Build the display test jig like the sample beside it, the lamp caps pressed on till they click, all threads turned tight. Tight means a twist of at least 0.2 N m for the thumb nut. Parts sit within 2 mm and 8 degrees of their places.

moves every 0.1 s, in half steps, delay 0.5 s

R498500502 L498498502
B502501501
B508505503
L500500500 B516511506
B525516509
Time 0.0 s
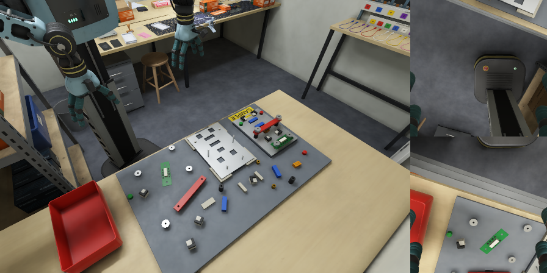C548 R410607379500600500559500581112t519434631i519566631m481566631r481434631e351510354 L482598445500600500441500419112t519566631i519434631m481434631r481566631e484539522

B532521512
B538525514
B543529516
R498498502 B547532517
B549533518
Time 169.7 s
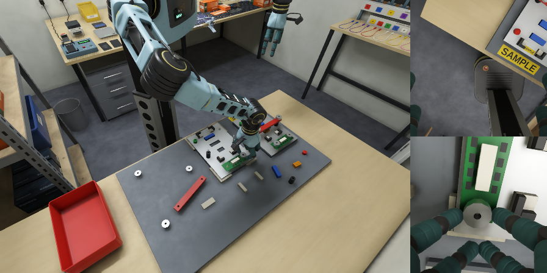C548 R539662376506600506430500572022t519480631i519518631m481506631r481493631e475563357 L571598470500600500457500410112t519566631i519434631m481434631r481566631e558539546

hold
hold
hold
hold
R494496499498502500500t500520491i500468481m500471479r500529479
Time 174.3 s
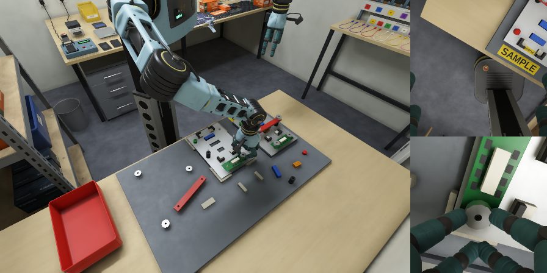C548 R539662376505600507419500558017t519483629i519516630m481504631r481495631e475563357 L571598470500600500457500410112t519566631i519434631m481434631r481566631e558539546

R501498496500546498500
hold
R498498500500510500500
hold
hold
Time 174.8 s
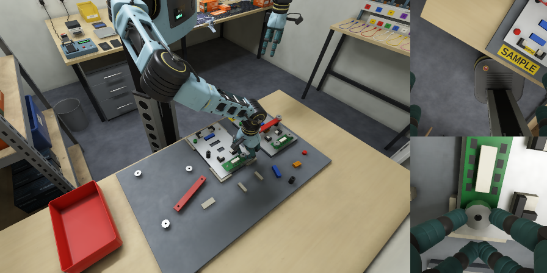C548 R540662376506600505435500576017t519483629i519516630m481504631r481495631e475563357 L571598470500600500457500410112t519566631i519434631m481434631r481566631e558539546

hold
R498498498498522500500
R499498496498544500500
R501498494498560500500
R501498492500564498500
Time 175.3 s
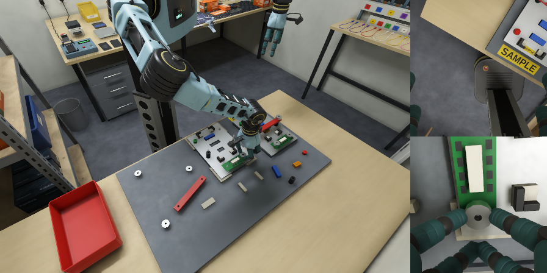C548 R540662375507600505448499585017t519483629i519516630m481504631r481495631e475563357 L571598470500600500457500410112t519566631i519434631m481434631r481566631e558539546

R499498496500546498500
R498498498500526500500
Ri500461473
hold
hold
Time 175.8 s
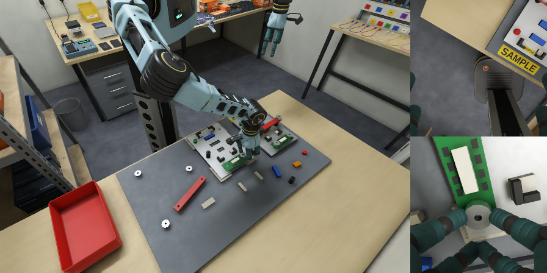C548 R540662374507600502470500595017t519483629i519516630m481504631r481495631e475563357 L571598470500600500457500410112t519566631i519434631m481434631r481566631e558539546

hold
R498498498500518498500
R497498496500536498500
R497498494500550500500e504498501
R497498494498552500500
R497498496498540500500
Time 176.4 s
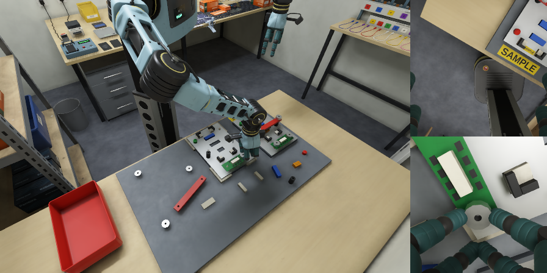C548 R541662373508600501485500599017t519483630i519516630m481504631r481495631e474564357 L571598470500600500457500410112t519566631i519434631m481434631r481566631e558539546

hold
hold
hold
hold
R496498499500520500500
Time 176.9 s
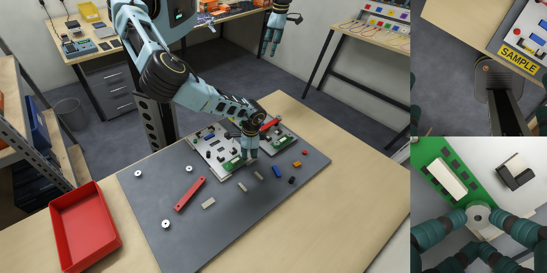C548 R541662372508600499509500600017t518483630i519516630m481504631r481495631e474564357 L571598470500600500457500410112t519566631i519434631m481434631r481566631e558539546

R495498497500536500500
R495498497500534500500
hold
hold
hold
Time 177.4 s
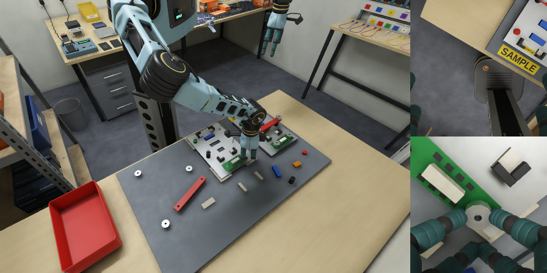C548 R541662372508600498518500598017t518483630i519516630m481504631r481495631e474564357 L571598470500600500457500410112t519566631i519434631m481434631r481566631e558539546

hold
R498496502t500520491i500468481m500468477r500531477
Rt500507498i500488496m500488494r500512494
Rt500499500i500501500m500501500r500499500
Rt500497500i500503500m500503500r500497500
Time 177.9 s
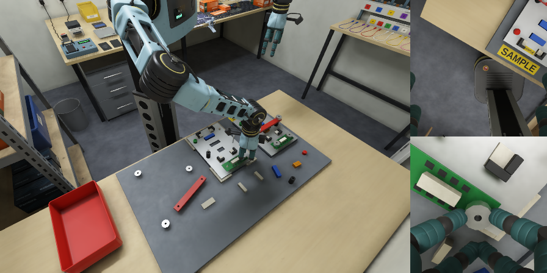C548 R540662371508600497535500594017t518483630i519516630m481504631r481495631e474564357 L571598470500600500457500410112t519566631i519434631m481434631r481566631e558539546

R498496500t500496500i500505500m500505500r500495500
Rt500492500i500509500m500517500r500485500
Rt500492501i500507501m500516500r500485500
Rt500497501i500502501
Rt500503501
Rt500504500
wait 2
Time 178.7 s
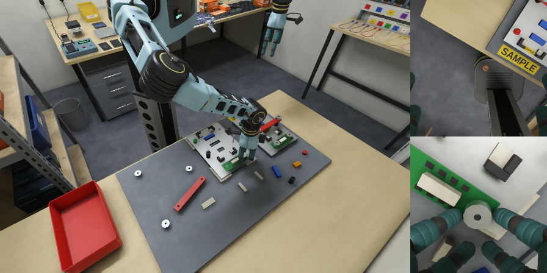C548 R540661371508600497535500594028t518477630i519521630m481510631r481489631e474564357 L571598470500600500457500410112t519566631i519434631m481434631r481566631e558539546

R499500506500458500500t500501500i500498500m500498500r500502500
R500500512500416500500i500499500m500499500r500501500
R499500518500386500500e509494503
R495498521500376500500
R493498519500372500500
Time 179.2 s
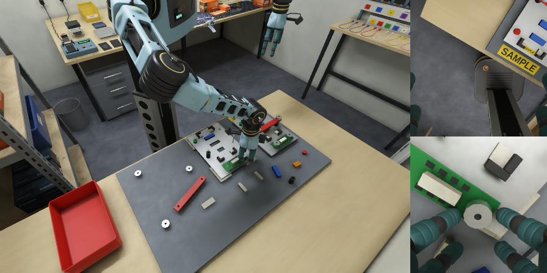C548 R540661371508600497535500594031t518476631i519523631m481523631r481477631e474564357 L571598470500600500457500410112t519566631i519434631m481434631r481566631e558539546

R491498518502376500500t500505500i500495500m500495500r500505500
R492500511502412500500
R493500507500452500500i500495500m500495500r500505500
R496500503t500499500i500499500m500495500r500505500
Rt500499500m500495500r500505500
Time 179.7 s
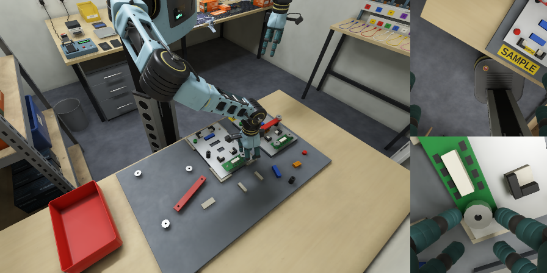C548 R540661374508600502472500596029t518477631i519522631m481522631r481478631e475563357 L571598470500600500457500410112t519566631i519434631m481434631r481566631e558539546

Rm500495500r500505500
Rm500495500r500505500
R498500500m500495500r500505500
Rm500495500r500505500
Rm500495500r500505500
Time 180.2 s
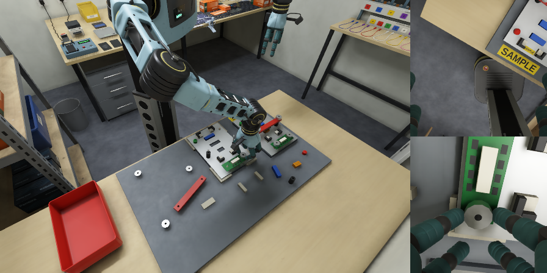C548 R539662376506600506430500572024t518480631i519520632m481516631r481484631e475563357 L571598470500600500457500410112t519566631i519434631m481434631r481566631e558539546

Rm500495500r500505500
Rt500501500m500497500r500503500
Rt500512496i500482493m500485492r500515492
Rt500523490i500466482m500471479r500529480
Rt500529484i500457471m500462467r500537468
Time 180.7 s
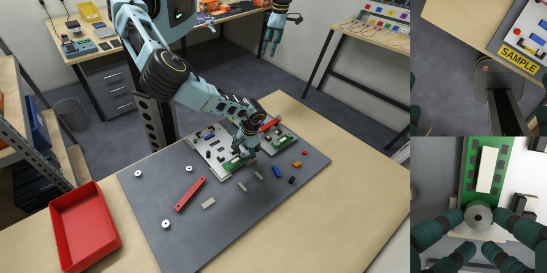C548 R539662376506600506430500572025t518479631i519520632m481509631r481491631e475563357 L571598470500600500457500410112t519566631i519434631m481434631r481566631e558539546

R498498500500508500500i500458472m500464469
R500498500500516500500m500464470r500536470
R500498498500528500500t500527486
R502498498500534500500
R500496498500528498500e502496500
hold
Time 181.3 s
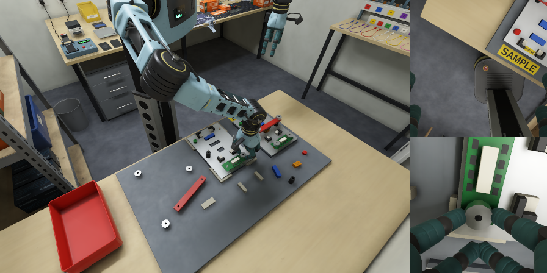C548 R539662376506600506430500572019t518482630i519518631m481505630r481495630e475563357 L571598470500600500457500410112t519566631i519434631m481434631r481566631e558539546

hold
hold
hold
R498498502
hold
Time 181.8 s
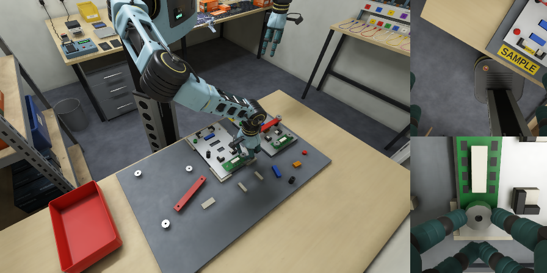C548 R540662375506600505442499582018t518483630i519517631m481505630r481495630e474564357 L571598470500600500457500410112t519566631i519434631m481434631r481566631e558539546

R498498500498512500500
R500498498498532500500
R501498494500552500500
R501498492500564500500
R501496494500556500500
R499498496498536500500
hold
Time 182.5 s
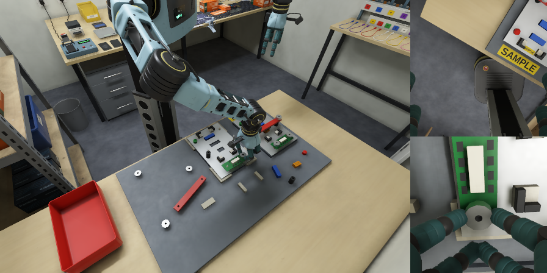C548 R540662375507600504449500586018t518483630i519517631m481505630r481495630e475563357 L571598470500600500457500410112t519566631i519434631m481434631r481566631e558539546

hold
hold
R498496502500500500500
R498496502500502500500
R498498498500516500500
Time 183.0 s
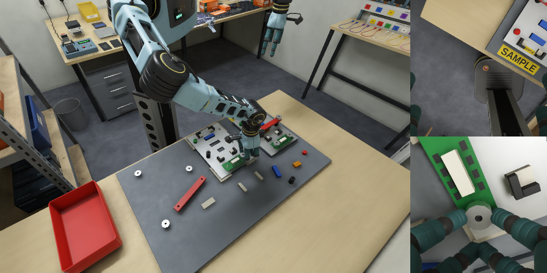C548 R541662373508600502482500598018t518483630i519517631m481505630r481495630e474564357 L571598470500600500457500410112t519566631i519434631m481434631r481566631e558539546

R497498496500534500500e504496501
R499496494500546500500
R499496494498548500500t501526487i500458471
R497498496498534500500
hold
hold
